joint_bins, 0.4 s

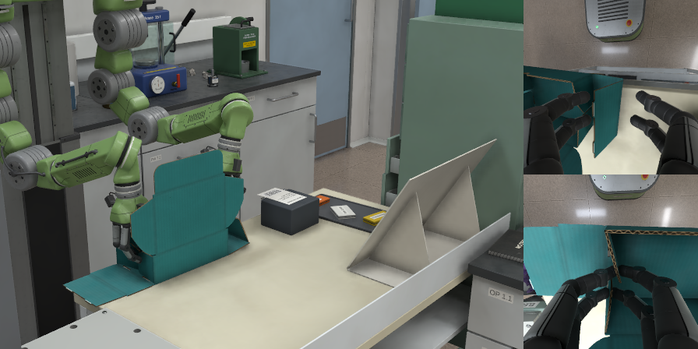R joints -13 -9 41 81 127 137 51, 486 -109 866, 10 1 -100, 2 100 1, 0, tips 18 3 141, 18 17 142, -18 6 143, -18 -8 143. L joints 9 -17 59 70 135 152 23, 461 182 899, -1 -29 -96, 3 96 -29, 63, tips 18 43 145, 18 -36 138, -18 -36 137, -18 37 139. Torso joints 733. Base. Camera 1729 -1087 1607, -62 71 -33, 75 66 0

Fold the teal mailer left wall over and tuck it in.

129 132 131 118 123 137 120 0 128 128 128 128 128 128 128 128 128 128 128 128 126 138 100 144 177 120 153 59 128 117 128 128 143 124 128 143 124 128 112 123 128 128 128 128
